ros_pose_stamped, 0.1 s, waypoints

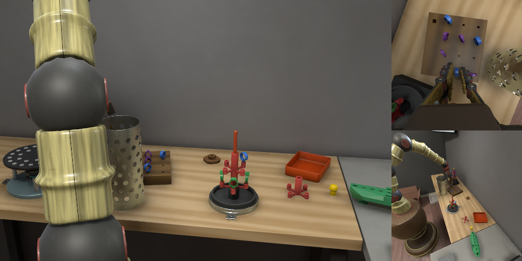R 630 -32 61, 4 -31 -95, -99 -11 0, 16. Base. Camera -527 -82 606, 91 -14 -38, -15 -99 0
pose: {position: {x: 0.6303, y: -0.0315, z: 0.0605}, orientation: {x: 0.735, y: -0.660, z: 0.118, w: 0.103}}
gripper: {position: 0.0157}
base: {forward: 0.0000, left: 0.0000, turn_left: 0.000}

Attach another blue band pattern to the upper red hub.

pose: {position: {x: 0.6305, y: -0.0311, z: 0.0607}, orientation: {x: 0.730, y: -0.665, z: 0.117, w: 0.104}}
gripper: {position: 0.0004}
base: {forward: -0.0001, left: 0.0000, turn_left: 0.000}
